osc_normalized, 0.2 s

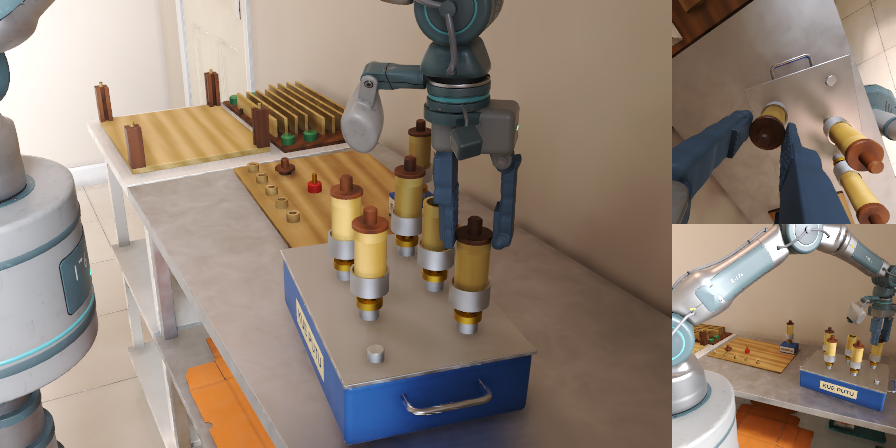R 660 -321 211, 4 -1 -100, -91 42 -4, 40. Base. Camera 456 -1042 572, 9 90 -43, 99 -10 -1

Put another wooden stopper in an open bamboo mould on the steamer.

[0.000, -0.001, 0.003, 0.000, 0.000, 0.000, 0.33, 0.000, 0.000, 0.000]
